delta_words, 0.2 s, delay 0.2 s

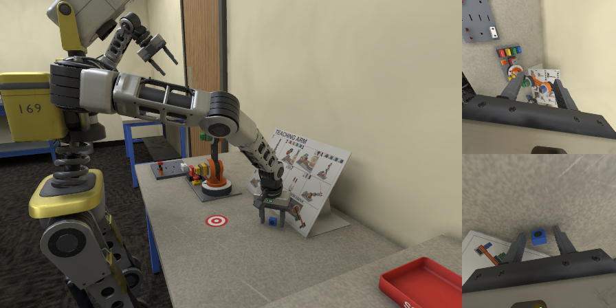R 136 486 799, 8 98 19, -93 0 37, 56. L -257 -23 1162, 59 77 25, 80 -61 -1, 60. Base. Camera 1242, 0 29 96, 100 1 0

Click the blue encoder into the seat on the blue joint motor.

R near 1 tipaway 0 close 49 L down 1 B500500500
